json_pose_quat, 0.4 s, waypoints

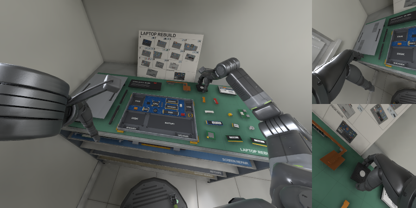R 605 -432 27, 0 0 -100, 98 -20 0, 66, tips 15 6 125, 24 87 125, 6 87 125, -10 40 66, -22 39 59. L 341 140 171, 1 0 -100, -91 -42 -1, 96, tips 15 12 123, 21 -106 124, 4 -106 125, -13 -107 122, -28 -104 102. Base. Head -11 41. Camera 134 -18 458, 65 -15 -74, -20 -98 2
{"right": {"position": [0.605, -0.432, 0.027], "rotation": [0.001, -0.774, -0.633, 0.000], "gripper": 0.066, "thumb": [0.015, 0.006, 0.125], "index": [0.024, 0.087, 0.125], "middle": [0.006, 0.087, 0.125], "ring": [-0.010, 0.040, 0.066], "little": [-0.022, 0.039, 0.059]}, "left": {"position": [0.341, 0.140, 0.171], "rotation": [0.003, -0.843, 0.538, -0.001], "gripper": 0.096, "thumb": [0.015, 0.012, 0.123], "index": [0.021, -0.106, 0.124], "middle": [0.004, -0.106, 0.125], "ring": [-0.013, -0.107, 0.122], "little": [-0.028, -0.104, 0.102]}, "base": [0.000, 0.000, 0.000], "head": [-0.199, 0.722]}

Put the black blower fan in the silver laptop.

{"right": {"position": [0.604, -0.431, 0.027], "rotation": [-0.001, -0.774, -0.633, -0.001], "gripper": 0.046, "thumb": [0.015, 0.014, 0.125], "index": [0.024, 0.082, 0.125], "middle": [0.006, 0.082, 0.125], "ring": [-0.010, 0.041, 0.064], "little": [-0.021, 0.039, 0.059]}, "left": {"position": [0.342, 0.139, 0.171]}, "base": [-0.001, 0.000, 0.000]}
